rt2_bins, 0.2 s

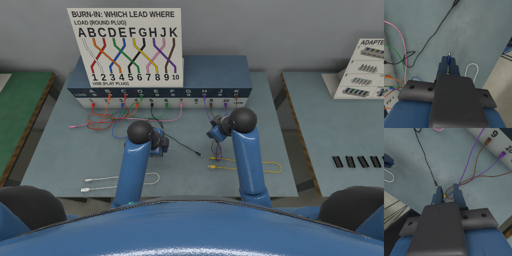R 413 -83 171, 31 26 -92, 73 -68 5, 26. L 366 118 113, 16 -15 -98, -99 1 -17, 9. Base. Head 0 62. Camera 94 0 803, 47 0 -88, 0 -100 0

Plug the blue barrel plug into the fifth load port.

0 94 122 116 125 126 173 184 150 134 136 122 127 174 255 128 128 128 128 128
